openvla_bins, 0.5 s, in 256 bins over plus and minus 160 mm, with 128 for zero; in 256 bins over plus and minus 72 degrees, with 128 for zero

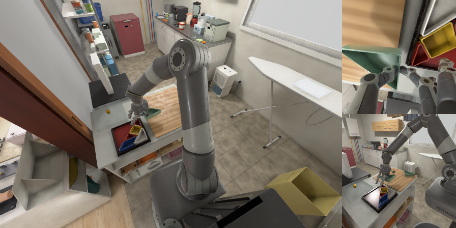R -216 -3 908, -6 41 91, -82 50 -28, 0, tips 0 -11 175, 30 108 170, 0 9 177, -30 95 176. Base. Camera 814, 0 -62 -78

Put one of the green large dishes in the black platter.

47 178 89 128 97 89 0 128 128 128 128 128 128 128 128 128 128 128 128 128 128 128
